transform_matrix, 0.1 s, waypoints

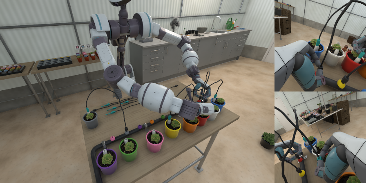R 781 197 111, -61 48 -63, 64 77 -2, 0, tips 27 43 133, 28 72 135, 9 56 79. L 678 346 61, 38 -62 -68, -87 -50 -3, 1, tips 24 -42 133, 27 -71 135, 8 -56 79. Base. Camera 1145 -426 637, -75 37 -54, 46 89 -3
right matrix: -0.477 0.636 -0.606 0.781 0.413 0.771 0.484 0.197 0.776 -0.020 -0.631 0.111; gripper: 0.000; thumb: 0.027 0.043 0.133; index: 0.028 0.072 0.135; middle: 0.009 0.056 0.079
left matrix: 0.324 -0.866 0.381 0.678 -0.603 -0.499 -0.622 0.346 0.729 -0.027 -0.684 0.061; gripper: 0.001; thumb: 0.024 -0.042 0.133; index: 0.027 -0.071 0.135; middle: 0.008 -0.056 0.079
base: 0.000 0.000 0.000

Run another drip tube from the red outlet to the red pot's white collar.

right matrix: -0.473 0.637 -0.609 0.780 0.415 0.771 0.483 0.197 0.777 -0.024 -0.629 0.109; thumb: 0.029 0.069 0.117; index: 0.032 0.049 0.119; middle: 0.009 0.056 0.078
left matrix: 0.330 -0.866 0.376 0.679 -0.607 -0.500 -0.618 0.345 0.723 -0.025 -0.690 0.078; gripper: 0.006; thumb: 0.025 -0.038 0.134; index: 0.027 -0.076 0.136; middle: 0.008 -0.056 0.078
